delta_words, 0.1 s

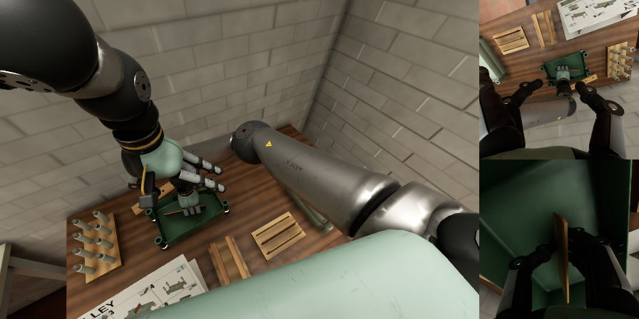R -194 761 322, 2 100 -9, 25 -9 -96, 3, tips 0 -11 142, 23 10 145, 0 10 145, -23 10 145. L -140 345 191, 0 100 0, -99 0 -16, 52, tips 0 36 145, 23 -103 129, 0 -34 146, -23 -101 131. Base. Camera 830, 0 79 62, 100 0 0

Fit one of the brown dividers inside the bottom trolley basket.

R left 1 up 12 tipaway 0 close 3t500501500i500499500m500499500r500499500 L right 0 tipaway 0 open 1t500500500i500500500r500498498 B500500500
